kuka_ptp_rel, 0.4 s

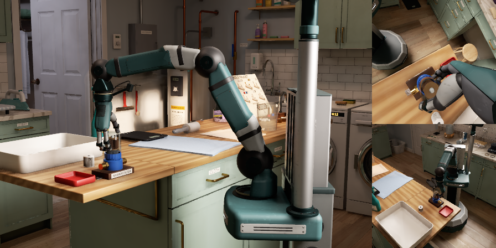R joints 10 20 81 79 -84, 536 -114 126, -16 -58 -80, 23 77 -60, 68, tips 16 5 125, 21 87 125, 3 88 125. Torso joints 479. Base. Camera 188 1520 425, 6 -99 -15, -100 -6 0

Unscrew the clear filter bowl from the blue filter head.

PTP_REL {A1 -0.28, A2 -0.95, A3 1.26, A4 -0.39, A5 -8.24}
GRIP(71.9)
SET_thumb({thumb_x -0.3, thumb_y -40.2, thumb_z 6.0})
SET_index({index_x 1.2, index_y 26.8, index_z 2.2})
SET_middle({middle_x -1.1, middle_y 16.8, middle_z 2.0})
